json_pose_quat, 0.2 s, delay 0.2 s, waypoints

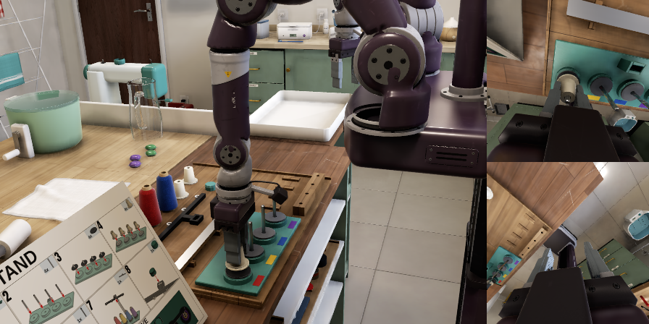R 245 -418 279, -1 1 -100, -57 -82 0, 62. L 332 213 80, 1 0 -100, 1 -100 0, 29. Base. Camera -40 1059 650, 35 -86 -38, -93 -36 -4
{"right": {"position": [0.245, -0.418, 0.279], "rotation": [0.003, -0.954, 0.300, 0.008], "gripper": 0.062}, "left": {"position": [0.332, 0.213, 0.080], "rotation": [0.002, 1.000, 0.005, 0.004], "gripper": 0.029}, "base": [0.000, 0.000, 0.000]}

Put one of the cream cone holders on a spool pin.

{"right": {"rotation": [0.003, -0.953, 0.302, 0.007]}, "left": {"position": [0.332, 0.213, 0.068], "rotation": [0.000, 1.000, 0.005, -0.002], "gripper": 0.000}, "base": [0.000, -0.001, -0.001]}
